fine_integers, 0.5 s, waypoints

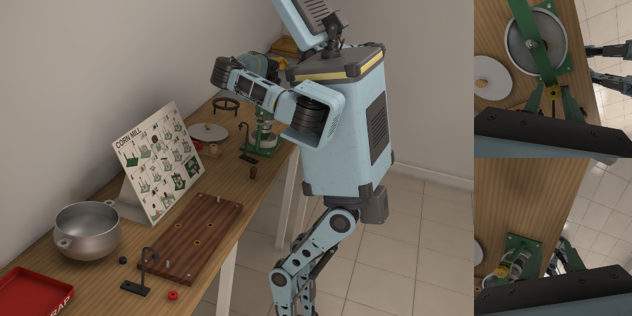R 299 -393 180, 0 0 -100, -76 -65 0, 42. L 348 -112 171, 0 -1 -100, -91 42 0, 37. Base. Camera -445 1727 1020, 38 -80 -47, -87 -48 10
29870,-39250,17986,-28540,13091,-16,4244,34828,-11186,17141,16844,-26487,107,3676,0,0,0

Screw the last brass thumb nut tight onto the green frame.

29864,-39248,17989,-28540,13092,-15,4244,34810,-11241,17234,5028,-30951,77,2276,40,4,-5
